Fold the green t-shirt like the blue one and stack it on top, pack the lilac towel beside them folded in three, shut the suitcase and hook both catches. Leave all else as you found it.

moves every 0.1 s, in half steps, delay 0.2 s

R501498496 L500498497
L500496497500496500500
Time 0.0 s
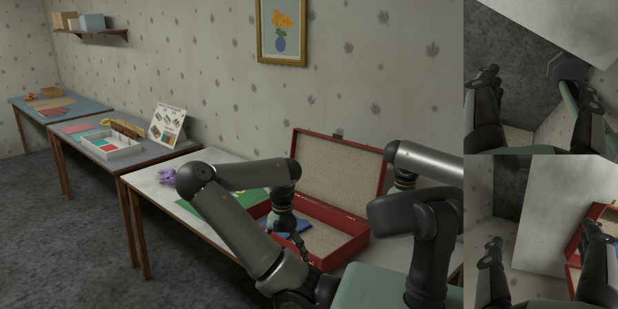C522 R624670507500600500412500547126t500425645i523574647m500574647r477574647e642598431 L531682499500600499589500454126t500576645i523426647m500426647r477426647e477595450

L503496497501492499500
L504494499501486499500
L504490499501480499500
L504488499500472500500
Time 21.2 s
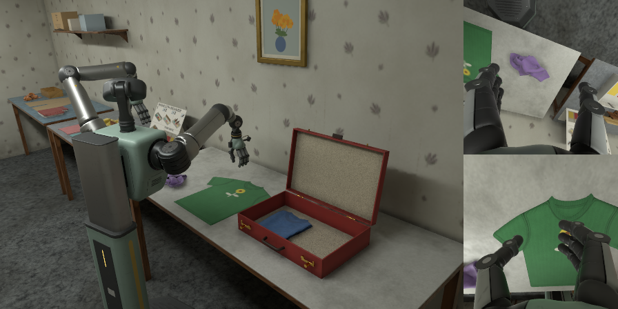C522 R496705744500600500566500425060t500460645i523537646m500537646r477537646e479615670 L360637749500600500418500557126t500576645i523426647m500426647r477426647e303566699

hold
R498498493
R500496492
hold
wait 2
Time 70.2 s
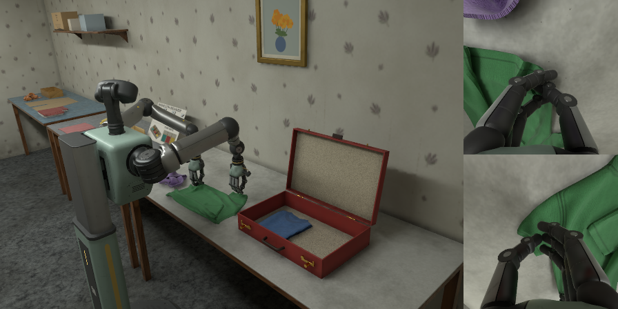C522 R497723693500600500425500434000t500493645i523504647m500508648r477504647e488619625 L438730734500600500575500566000t500495641i523516638m500482651r477515639e375620746

Rt500502499i500499500m500496498r500499500
Rt500503499m500495498
Rt500503499i500499499
Rt500502499
Rm500496498
hold
Rt500502499
Rm500495498
Rr500500499
Lm500536484
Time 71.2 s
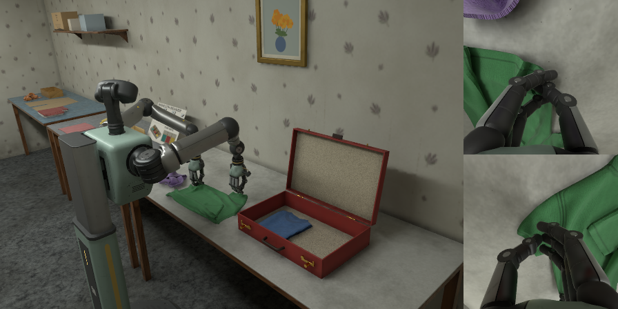C522 R497723693500600500425500434000t500494644i523503646m500508648r477502646e488619625 L438730734500600500575500566000t500494641i523516638m500482651r477515639e375620746

hold
Rt500502499
Ri500499500
hold
Ri500500501m500496498 Lt500482486i500499501m500534485r500499500
R500500500t500494500i500508501m500503499r500507501 Lt500486490i500496503m500531487r500497502
R500502500t500482501i500519501m500514499r500519502 Lt500490493i500494504m500529489r500495503
R499502501t500475501i500524500m500516499r500522501 Lt500492495i500494504m500527490r500494504
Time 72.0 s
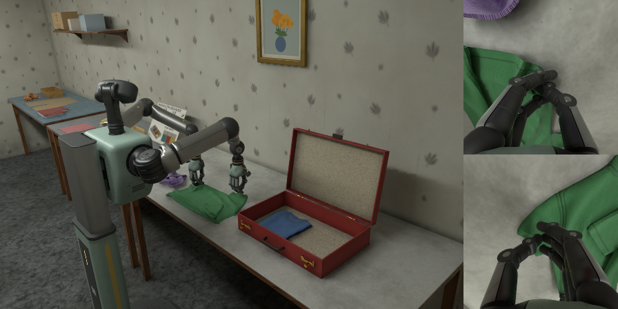C522 R497723693500600500425500434000t500494644i523504647m500509648r477504646e488619625 L438730734500600500575500566000t500495641i523515639m500482651r477514639e375620746

R500502503t500479500i500519500m500519500r500520500 Lt500494496i500495503m500526491r500495503
R500504506499500501500i500512500m500512500 Lt500494496i500496502m500525491r500496502
R500506506 Lt500495497m500524491
R500506506499500501500t500498500 Lt500495497i500498501m500523491r500498501
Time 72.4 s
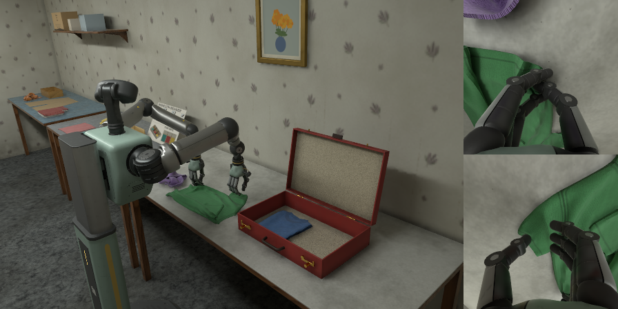C522 R497724694500600500425500434035t500473645i523525647m500526647r477525647e488619626 L438730734500600500575500566000t500496642i523509642m500484652r477509642e375620746

R497506506m500500499 Li500498501
R497504506500500503500 Lt500497498m500523491
R500504506 Lt500498499r500499501
R501504504
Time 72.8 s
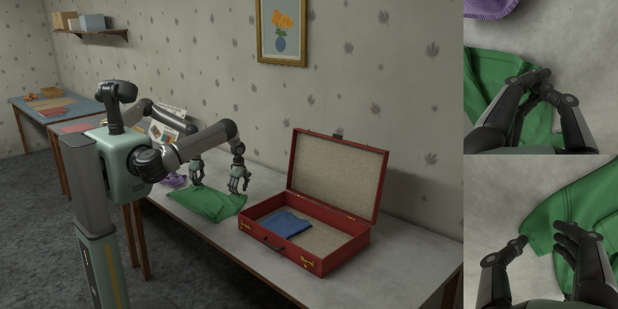C522 R497726696498600498425497434042t500469645i523529647m500529646r477529647e486621629 L438730734500600500575500566000t500495640i523507644m500483652r477507643e375620746

R500504503
R499502501499500501500 Lr500499500
R500500500
R499500499
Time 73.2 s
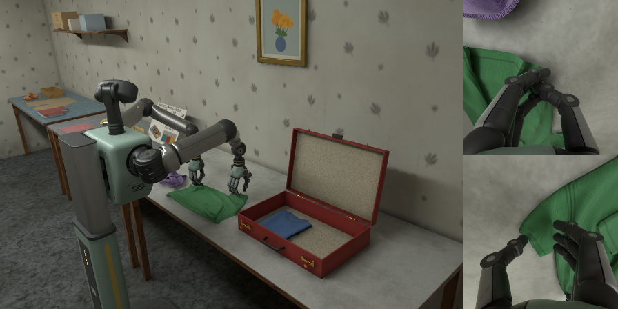C522 R497727697498600498425497434042t500469645i523529647m500529646r477529647e486622630 L438730734500600500575500566000t500495640i523506644m500484652r477506644e375620746

hold
hold
Ri500499500
R501504499t500504500i500496500m500497500r500496500
R501510499499500501500t500502500i500498500m500500501r500499500
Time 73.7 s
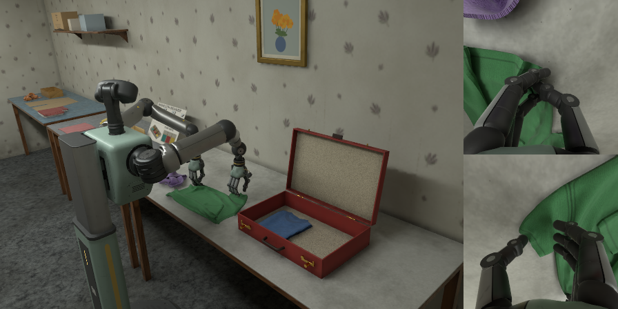C522 R497727698497600498425496434042t500469645i523529647m500529646r477529647e485623631 L438730734500600500575500566000t500495640i523506644m500484652r477506644e375620746

R503516500t500506499i500497499m500497500r500497499 Lt500498500
R504516501497500503500t500502500i500499500m500498500r500498500
R503514500t500502500i500498500m500498500
R501512499499500501500t500506499i500496500m500497500r500497500
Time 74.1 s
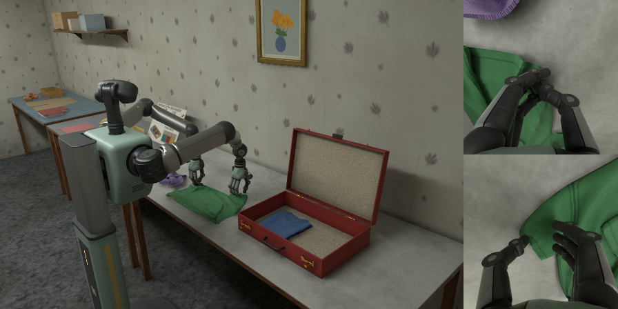C522 R498730698496600496425494434036t500473644i523526646m500527646r477526646e484626634 L438730734500600500575500566000t500495640i523506644m500484652r477506644e375620746

Rt500501500i500499500m500499500r500500501
Rt500499500i500501500r500501500
Rr500501500
hold
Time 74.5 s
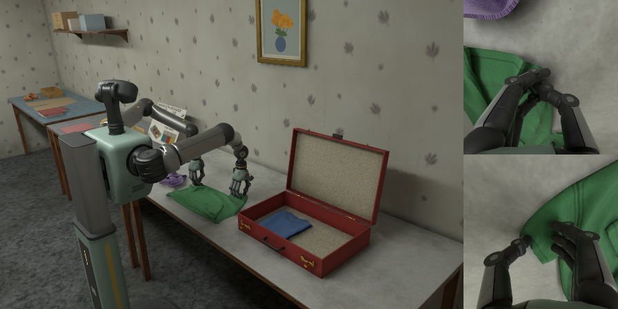C522 R498732698495600496425493434032t500475644i523524647m500525647r477525647e483627635 L438730734500600500575500566000t500495640i523506644m500484652r477506644e375620746

hold
R499502499
R499506499
R499508496
R499508496
R499506496
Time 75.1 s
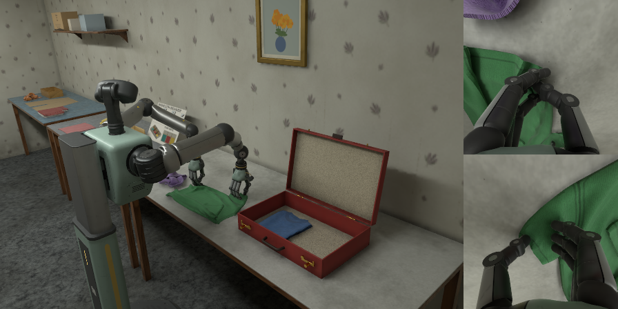C522 R498733698495600496425493434034t500474644i523525647m500525647r477525647e483628635 L438730734500600500575500566000t500495640i523506644m500484652r477506644e375620746

Rt500499501
hold
hold
R497506494t500500501i500498500m500498500r500498500
R496506493t500504501i500494500m500495500r500494500
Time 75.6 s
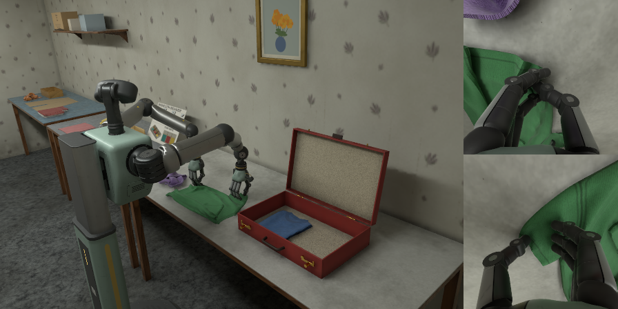C522 R498733699495600496425494434033t500474644i523525647m500525647r477525647e483628635 L438730734500600500575500566000t500495640i523506644m500484652r477506644e375620746

R494506492t500507501i500491500m500491500r500491500
Rt500504500i500495500m500495500r500495500
R493506493t500505500i500495500m500495500r500495500
R493506493t500505500i500496500m500496500r500496500
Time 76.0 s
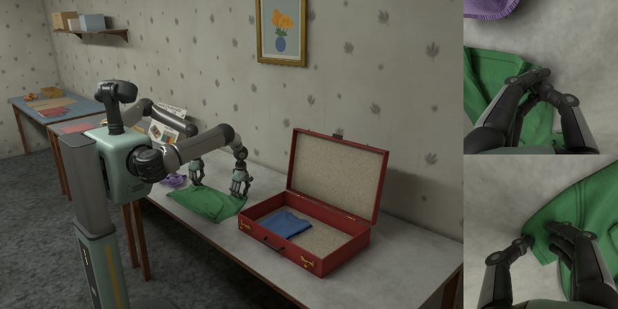C522 R498733698496600496425494434022t500479645i523518647m500518647r477518647e484628634 L438730734500600500575500566000t500495640i523506644m500484652r477506644e375620746

R494506492t500502500i500498500m500499500r500499500
R494506492t500506498i500496499m500497499r500497499
R494506492t500509497i500494498m500494498r500494498
R494504492t500509497
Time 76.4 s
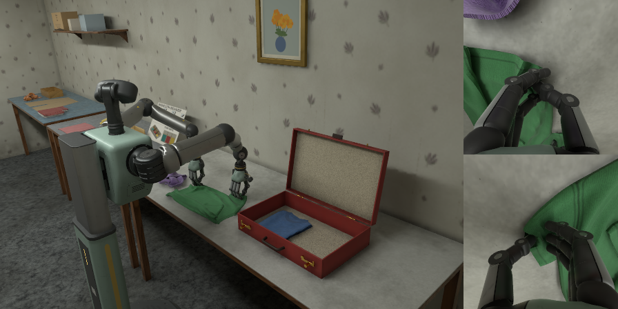C522 R497733698495600496425494434015t500483644i523515647m500516646r477516646e484628634 L438730734500600500575500566000t500495640i523506644m500484652r477506644e375620746

hold
Rt500504499i500497499m500497499r500497499
Rt500501500i500498500m500498500r500498500
Rt500499502i500500501m500500501r500500501
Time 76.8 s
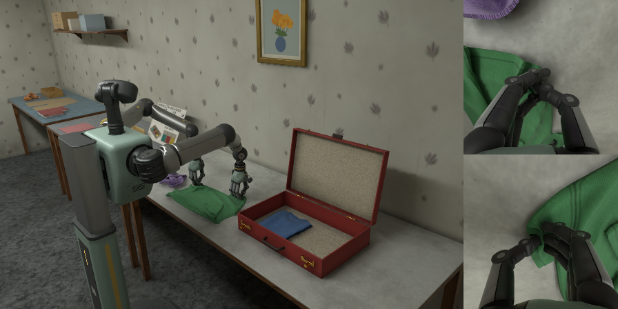C522 R497734697495600496425493434002t500491641i523509645m500510645r477510645e484628634 L438730734500600500575500566000t500495640i523506644m500484652r477506644e375620746

Rt500497502i500501501r500501501
Rt500500501i500500501m500499500r500500501
Rt500504499i500497499m500497499r500497499
R499502499m500496499
Rt500504498i500497499r500497499
Rt500504499
Ri500498500r500498500
